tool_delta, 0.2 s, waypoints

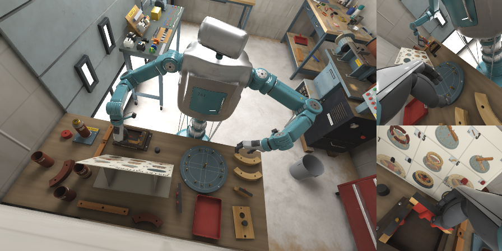R -263 912 478, 18 95 25, -21 28 -94, 13, tips 15 31 124, 21 59 126, 4 60 125. L 400 814 388, 0 100 0, 99 0 -16, 44, tips 16 -18 124, 21 -77 126, 4 -76 125. Base. Camera 1877, 10 83 55, 99 -11 0

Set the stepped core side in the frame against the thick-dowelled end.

R498502505500500500487t502521492i499484494m500493497 L500500500500500500499t500500500i500499500m500500500
